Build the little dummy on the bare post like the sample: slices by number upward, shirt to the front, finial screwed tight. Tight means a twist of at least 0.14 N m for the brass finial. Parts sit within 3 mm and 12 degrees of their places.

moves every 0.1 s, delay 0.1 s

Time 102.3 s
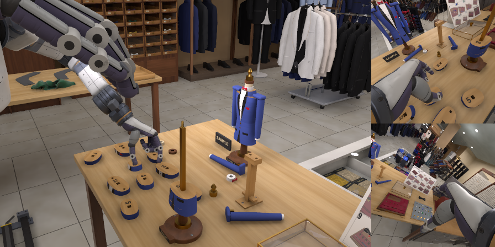C524 R473524309532594512588466533096t515488623i521606624m504606625r487607622l472604602e370530274 L467631471512590459404500471038t515490625i515417625m506457574r491460566l479461560e389563547

L499525511501492500500
L502514504
L501504501
hold
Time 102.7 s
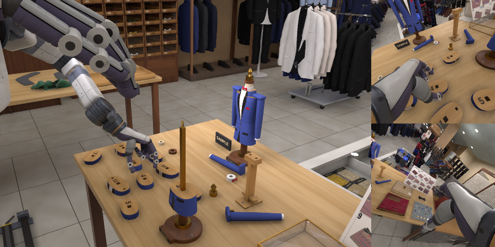C524 R473524309531594512588466533096t515488623i521606624m504606625r487607622l472604602e370530274 L466639475516591461408500461038t515490625i515417625m506457574r491460566l479461560e388567546

hold
L500513500
L501525500t500496500i500505500
L500530500
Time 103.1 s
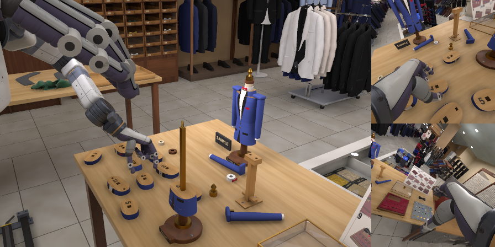C524 R473524308532594512588466533096t515488623i521606624m504606625r487607622l472604602e370530274 L466642475516591461408500461038t515490625i515417625m506457574r491460566l479461560e388569545

L500523500t500496500i500505500
L499513500t500497500i500505500
L500505500t500497500i500505500
L500501500t500496500i500502500
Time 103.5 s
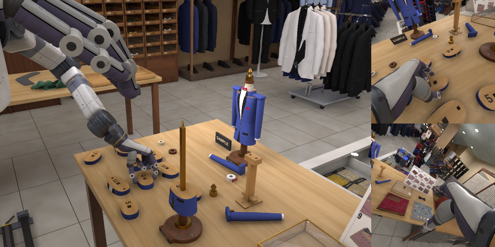C524 R473524309531594512588466533096t515488623i521606624m504606625r487607622l472604602e370530274 L466649475516591461408500461031t515486625i515423625m506457574r491460566l479461560e387572543

Li501505499
Lt500489498i501512498m500500497r499500498l500500498
Lt501481496i502519496r500500497l501500497
Lt501480496i502520496m500500497r500500497
Lt501479496i502521495m500500497r500500497l501499497
Lm500500497r500500497
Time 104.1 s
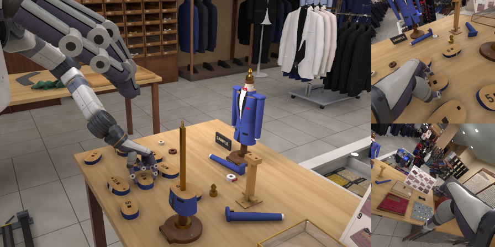C524 R473524309531594512588466533096t515488623i521606624m504606625r487607622l472604602e370530274 L466649475516591461408500461028t515484624i515425625m506457571r490460563l479461557e387572543

Lm500500497r500500497l500500498
Lm500500497r500500497l500500498
L500493499e503494503
L502479498m500500497r500499497l500499498
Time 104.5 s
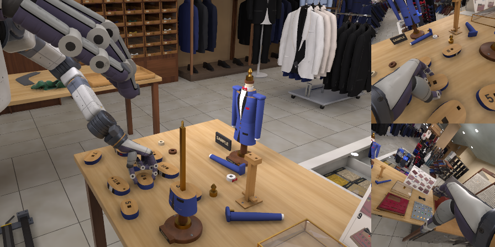C524 R473524309531594512588466533096t515488623i521606624m504606625r487607622l472604602e370530274 L466649474516591461408500461028t515484624i514425625m506456567r490460559l479460554e387572543

L505464492
L509455485500499500500
L513450478499498500500i504521496m500499498r499499499l500499499
L515447475500498500500
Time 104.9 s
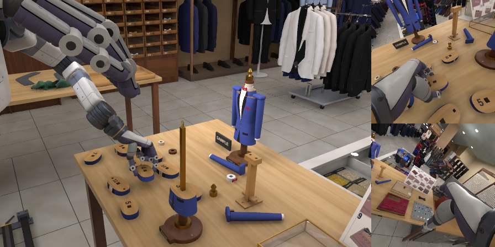C524 R473524309532594512588466533096t515488623i521606624m504606625r487607622l472604602e370530274 L468636471517591461408500460028t515484624i514425625m506456564r490459557l479459552e391569544

L516447473500498500500e527503492
L515447472500498500500r500498499
L516448473500498500500
L516448473500498500500
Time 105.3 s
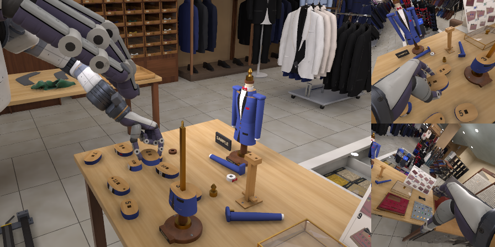C524 R473524309531594512588466533096t515488623i521606624m504606625r487607622l472604602e370530274 L474616461518591462410500457028t515484624i516425626m506455563r490458556l478458551e402571540

L516448473500498500500
L515448473500498501500e544503474
L516447473500497500500e548498471
L516448473
